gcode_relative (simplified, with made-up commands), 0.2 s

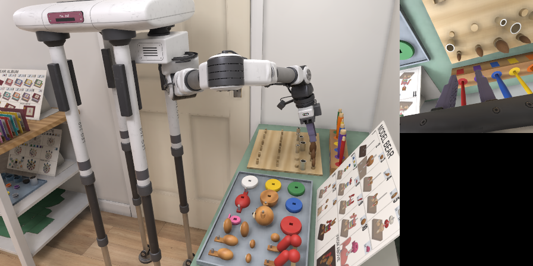R 705 61 133, 28 1 -96, 0 100 1, 33. Base. Camera 685 -1002 615, -33 85 -41, 94 33 -6

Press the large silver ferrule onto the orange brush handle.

G91 G1 X-12.3 Y-13.5 Z-29.0 A-0.1 B7.2 C0.0 S33.2
